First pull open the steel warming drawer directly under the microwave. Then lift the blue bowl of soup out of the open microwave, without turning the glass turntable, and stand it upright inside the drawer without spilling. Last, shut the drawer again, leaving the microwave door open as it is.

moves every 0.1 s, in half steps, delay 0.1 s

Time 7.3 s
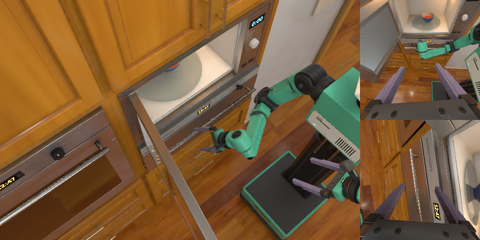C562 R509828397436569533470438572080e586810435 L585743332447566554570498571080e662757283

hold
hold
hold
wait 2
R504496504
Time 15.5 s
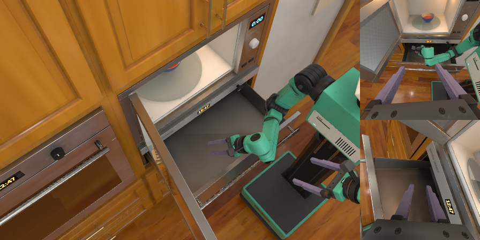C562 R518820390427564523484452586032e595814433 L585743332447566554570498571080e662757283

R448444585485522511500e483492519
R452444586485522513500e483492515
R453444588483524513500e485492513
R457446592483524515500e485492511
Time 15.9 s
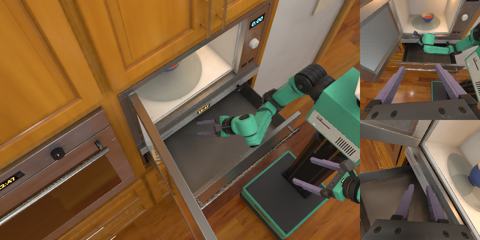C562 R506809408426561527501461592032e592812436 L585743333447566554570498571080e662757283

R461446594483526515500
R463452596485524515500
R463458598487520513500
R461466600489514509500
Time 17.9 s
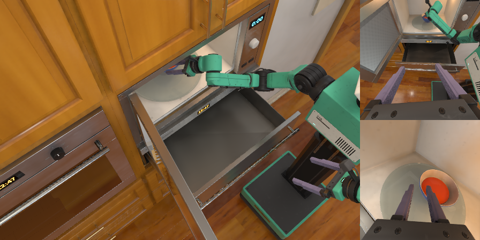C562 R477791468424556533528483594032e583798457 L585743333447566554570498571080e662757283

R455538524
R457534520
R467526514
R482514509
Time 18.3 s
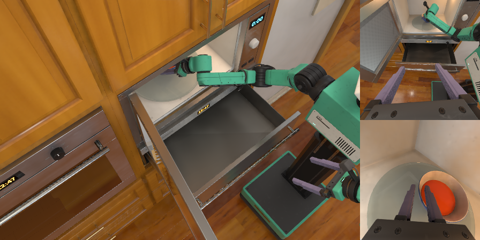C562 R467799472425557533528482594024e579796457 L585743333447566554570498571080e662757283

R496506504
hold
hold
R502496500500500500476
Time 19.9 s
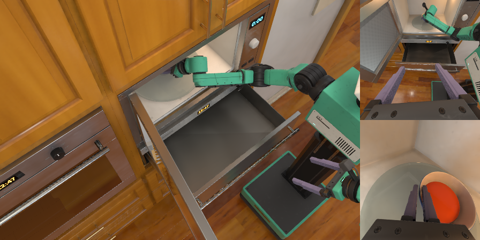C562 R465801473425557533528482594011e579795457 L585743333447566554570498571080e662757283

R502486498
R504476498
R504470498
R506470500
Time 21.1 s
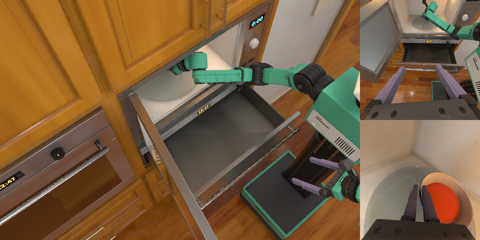C562 R465796472424557532528483595011e577794458 L585743333447566554570498571080e662757283

R514492469502490500500
R516492453502486500500
R521494435502482500500
R526496421502476500500e519504513
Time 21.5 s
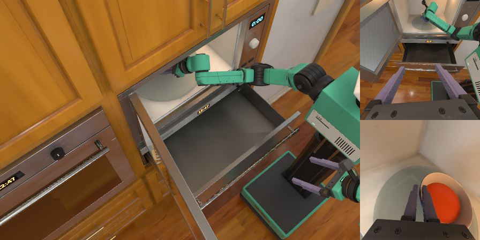C562 R467796465422557526520483596011e580796458 L585743333447566554570498571080e662757283

R531494407502472500500e519502515
R535494398504468500500
R538494392504468500500e515500513
R542494392502470500500e513492519
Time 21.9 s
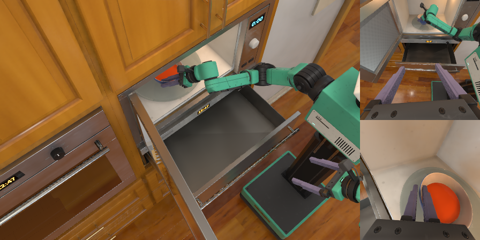C562 R473796445418557510500482598011e584797460 L585743333447566554570498571080e662757283

R544496392502470500500
R547496394502472500500
R549494396502474500500
R551494399502476500500
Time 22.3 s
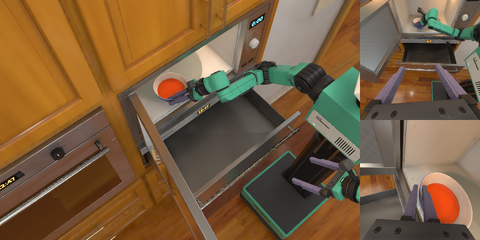C562 R482796422418557493480482596012e586796462 L585743333447566554570498571080e662757283

R555496401502478500500e494504492
R557498403502480500500
R559508405502480502500
R559522409502478502500
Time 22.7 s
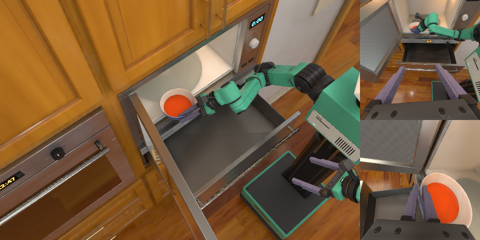C562 R493796401420558481466482592012e585797460 L585743333447566554570498571080e662757283

R556544419500476500500e516516495
R550562430500474500500
R543580446502474502500
R536590462502476502500
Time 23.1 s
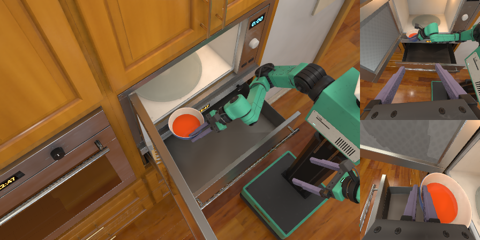C562 R503808385425557467450483585012e590800461 L585743332447566554570498571080e662757283

R529598475502476500500
R523600485502476500500e523494519
R518602493502478500500e515494515
R514604497504480500500e505494510
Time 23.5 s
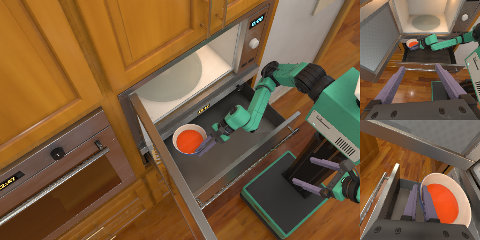C562 R508829379432557453435484574012e596799464 L585743333447566554570498571080e662757283

R512604501504482502500e498496504
R512604503504482502500e498504494
R512604503502482502500e495512486
R510602503502484502500e495520476
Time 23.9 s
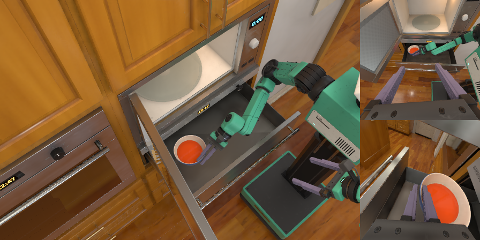C562 R510852378440557444425483564012e596800463 L585743333447566554570498571080e662757283

R510602505504486500500e498528464
R508598504504488502500e496530454
R506586504502492502500e499532450
R506574502502494502500e501530450
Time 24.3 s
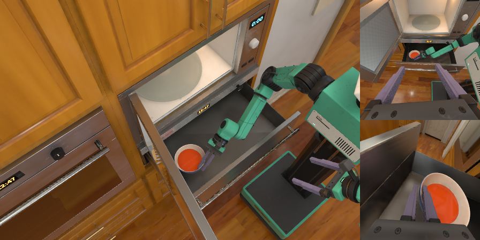C562 R512874379447557438418483555012e595805455 L585743333447566554570498571080e662757283

R504554502e502526454
R506540502e502520464
R502522502
R502512502
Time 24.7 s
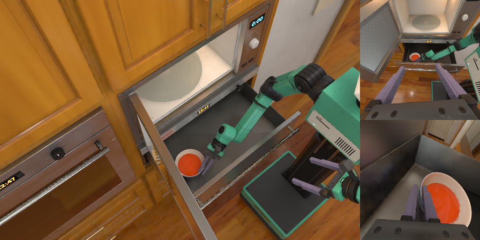C562 R512885378448557437417483553011e595809448 L585743333447566554570498571080e662757283

R502506504502500500500
hold
hold
hold
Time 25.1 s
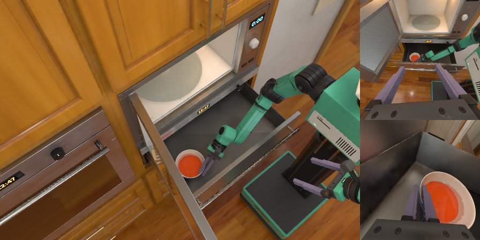C562 R512886378448557437417483553010e595810447 L586743332447566554570498571080e662757283

hold
hold
R500504504498502500522
hold
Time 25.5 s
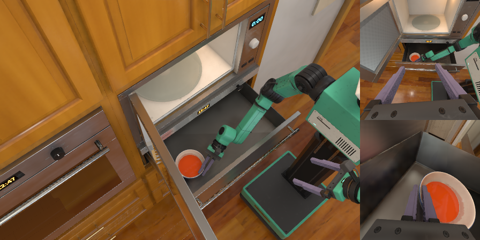C562 R512886378448557437417482553010e595810447 L586743332447566554570498571080e662757283

hold
R500498502
R502496502
R506486506
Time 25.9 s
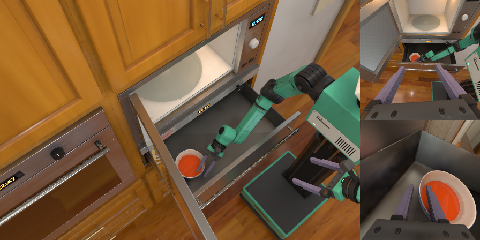C562 R512887379447557437417483554032e595810447 L585743333447566554570498571080e662757283

R511474511
R519452521
R525432527
R529418524502504502500
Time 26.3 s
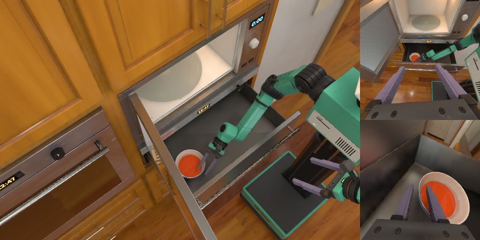C562 R515880382447557437417483554032e598805457 L585743332447566554570498571080e662757283

R531410514504508504500
R534404504508514504500
R536400494510518505500e526474535
R539402484512522505500
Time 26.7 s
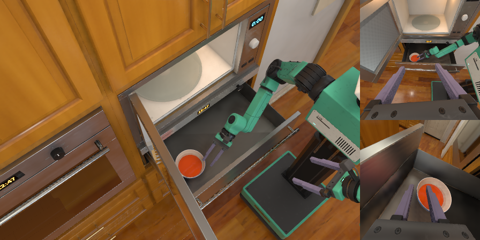C562 R521861384442559444422479559032e603797468 L585743333447566554570498571080e662757283

R541406480514524505500
R551420473520526505500
R566438465522526505500e515548449
R576466456524524503500e524568421
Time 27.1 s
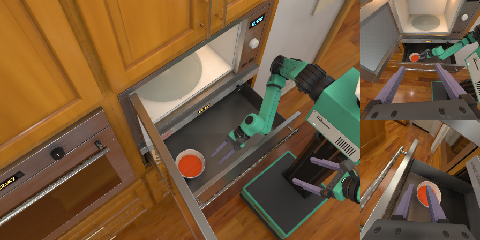C562 R531843379431562462434468568032e606801465 L585743333447566554570498571080e662757283

R583494448526522499500e525570399
R585518444526518497500e526560391
R579534444524516497500e527544395
R564540453522512495500
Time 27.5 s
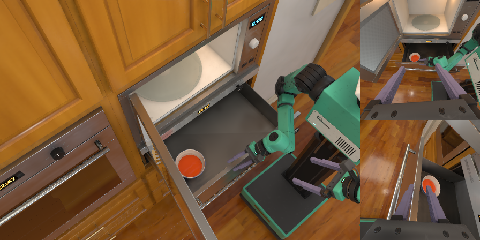C562 R548843369427567486445455570032e612814444 L585743332447566554570498571080e662757283

R544542462516510495500
R513542477510506495500
R484540491
R466544498
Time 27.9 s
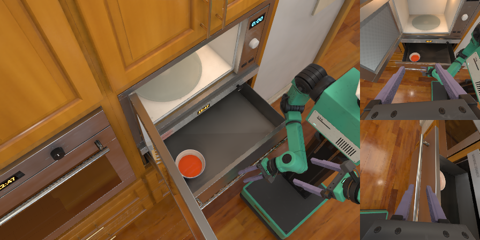C562 R555852361429570498448449569032e613816433 L586743332447566554570498571080e662757283

R458544502
R464534502
R478522501
R490508501
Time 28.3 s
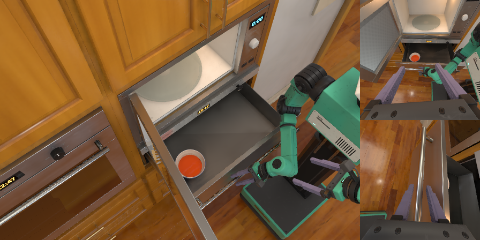C562 R547860361429570498448449569032e609816432 L585743332447566554570498571080e662757283

hold
R502498502
R502500502500500500468
hold
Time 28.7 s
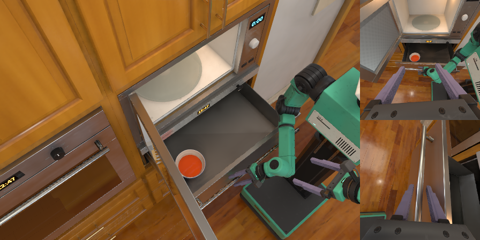C562 R546861361429570498448449569032e609816432 L586743332447566554570498571080e662757283

hold
hold
hold
hold
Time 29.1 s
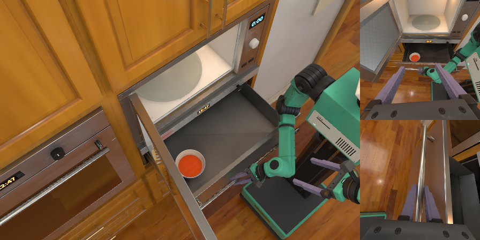C562 R546861361429571498448449568018e609816432 L586743332447566554570498571080e662757283

R496496508
R491496516
R480496529
R470496543
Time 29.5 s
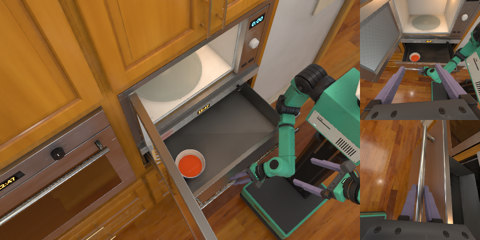C562 R546861362429571497447450569018e609816434 L586743332447566554570498571080e662757283

R457496560
R448496573
R440496583e485484551
R438496585e485482551
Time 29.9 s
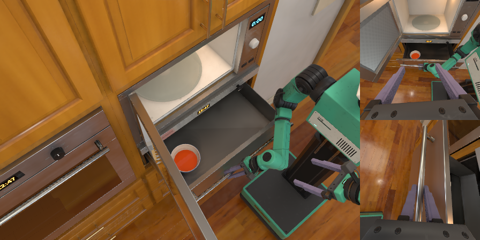C562 R538861372430571497447451569018e606813444 L586743332447566554570498571080e662757283

R440496585e483478551
R440496585
R440496585
R440496585
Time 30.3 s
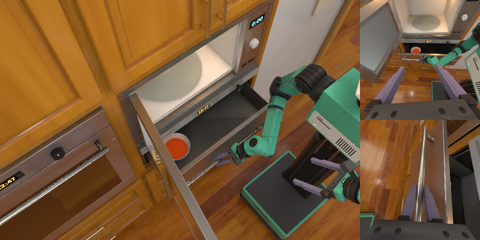C562 R525861388430571497447451569018e602808455 L586743332447566554570498571080e662757283

R440498585
R439498587e486470537
R440498585e486470531
R442498583e484470529
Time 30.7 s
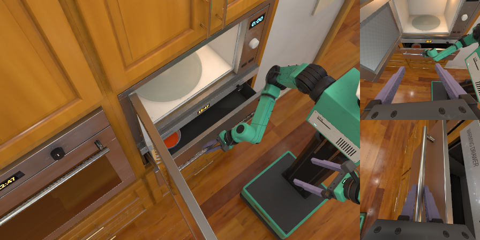C562 R513861404429571496447450569018e599801463 L586743332447566554570498571080e662757283

R450498574e485474523
R459498562e487480517
R470498546e491486512
R478498535
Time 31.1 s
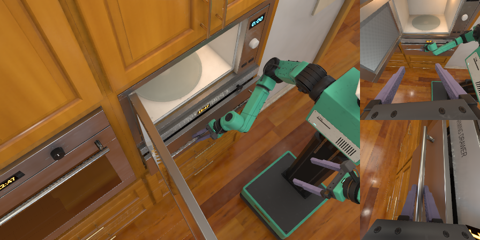C562 R504861416429571497447450569018e596797467 L585743332447566554570498571080e662757283

R489498521
R497498512
R495498512
hold
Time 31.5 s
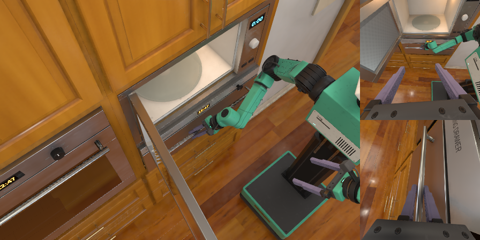C562 R501861419429571497447450569018e596796468 L586743332447566554570498571080e662757283

hold
hold
hold
hold
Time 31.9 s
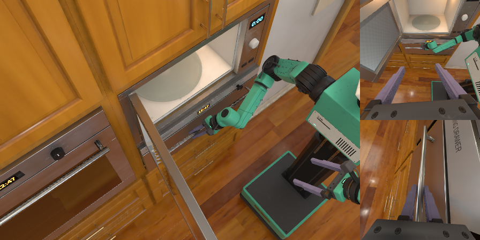C562 R501861419429571497447450569018e596796468 L586743332447566554570498571080e662757283

hold
hold
R500498506
R502498502502502500514
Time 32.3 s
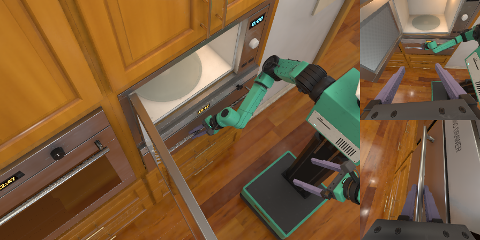C562 R501861419429571497447450569018e596796468 L586743332447566554570498571080e662757283

R502498500
hold
R502498500
R504496500
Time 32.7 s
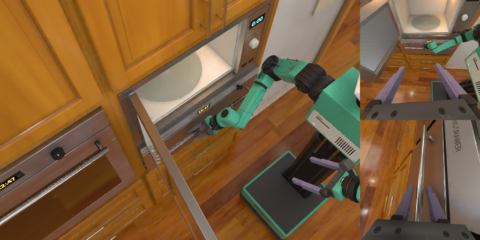C562 R501861419429571498448449569032e595796467 L585743333447566554570499571080e662757283

R512490499
R522480499
R542466494
R563454485
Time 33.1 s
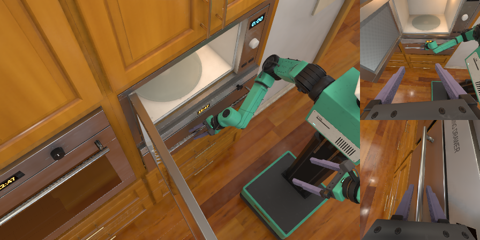C562 R504858419429571498448449569032e598794470 L585743332447566554570498571080e662757283

R578450472e535492516
R582450462500500502538e536500508
R578454456e528504501
R570462458500500500500e518508497
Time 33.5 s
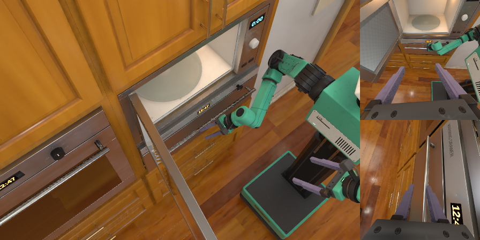C562 R520848413429570498448449569032e605793473 L585743333447566554570498571080e662757283

R552474469e510510495
R531486482e506508494
R514492491
hold
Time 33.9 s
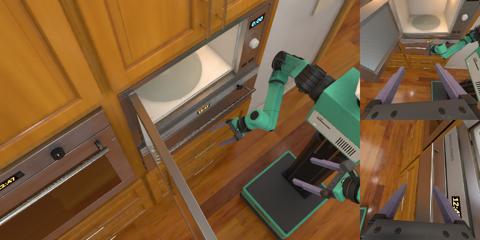C562 R530843407429570498448449569070e607794472 L585743332447566554570498571080e662757283

hold
hold
hold
hold
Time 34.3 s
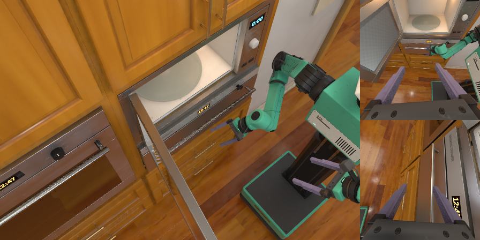C562 R530843406429570498448449569070e607794472 L585743333447566554570498571080e662757283

R502502500
hold
hold
hold
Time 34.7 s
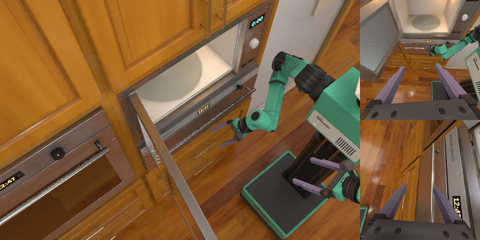C562 R530844406429570498448449569070e607794472 L585743333447566554570498571080e662757283

hold
hold
hold
hold
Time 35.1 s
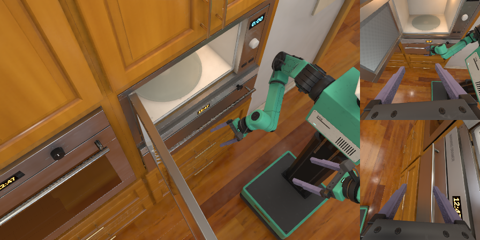C562 R530844406429570498448449569070e607794472 L585743333447566554570498571080e662757283

hold
hold
hold
hold
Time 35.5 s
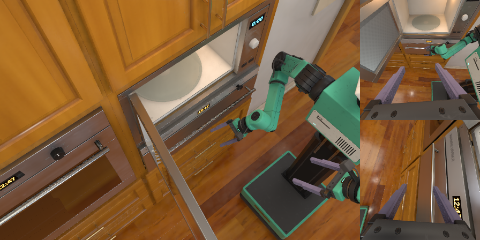C562 R530844406429570498448449569070e607794472 L585743333447566554570498571080e662757283

hold
hold
hold
hold
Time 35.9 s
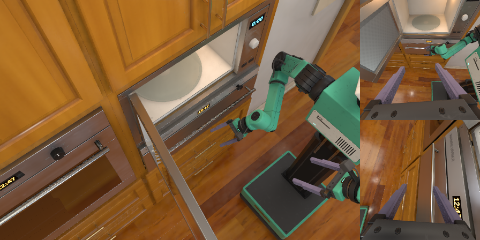C562 R530844406429570498448449569070e607794472 L585743333447566554570498571080e662757283

done
